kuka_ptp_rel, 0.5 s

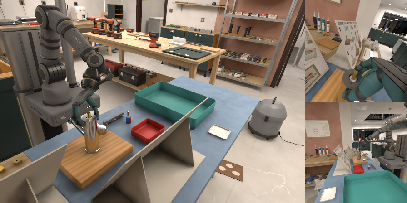R joints 0 6 2 116 -56 52 142, 490 -108 171, 47 -6 -88, -11 -99 0, 45, tips 13 8 105, 20 65 106, 6 66 106. Torso joints 548. Base. Camera 991 -430 560, -52 72 -47, 79 61 6

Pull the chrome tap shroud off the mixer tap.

PTP_REL {A1 0.09, A2 -0.51, A3 0.02, A4 -0.61, A5 0.72, A6 0.57, A7 -1.21}
GRIP(26.4)
SET_thumb({thumb_x 2.8, thumb_y 33.4, thumb_z -11.6})
SET_index({index_x -1.9, index_y -12.3, index_z -4.8})
SET_middle({middle_x -0.4, middle_y -17.1, middle_z -6.5})
